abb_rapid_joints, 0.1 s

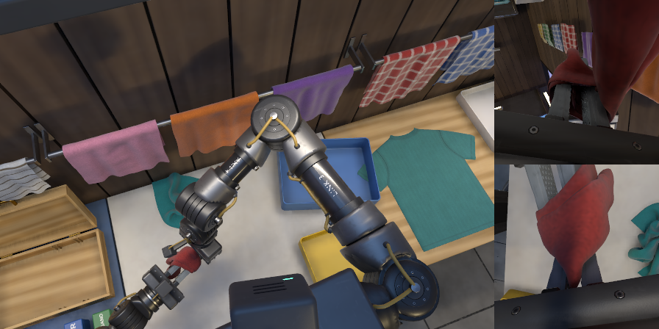R joints 95 -5 -108 114 -61 -3 95, 342 53 271, -7 16 -98, 93 37 0, 10. L joints 4 51 -58 126 0 9 -172, 331 82 280, 37 -93 0, 87 35 35, 15. Torso joints 880. Camera 111 17 1284, 38 -17 -91, -39 -92 0
T_ROB_R: MoveAbsJ [95.4,-4.9,-108.2,114.1,-60.5,-3.4,95.4], vmax, fine, tool0;
T_ROB_R: g_MoveTo 10.2;
T_ROB_L: MoveAbsJ [3.9,51.3,-57.6,126.0,-0.5,8.9,-172.2], vmax, fine, tool0;
T_ROB_L: g_MoveTo 14.5;
Set_torso [879.9];

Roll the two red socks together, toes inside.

T_ROB_R: g_MoveTo 7.3;
T_ROB_L: MoveAbsJ [3.5,52.0,-57.4,126.1,-0.2,9.5,-172.2], vmax, fine, tool0;
T_ROB_L: g_MoveTo 16.7;
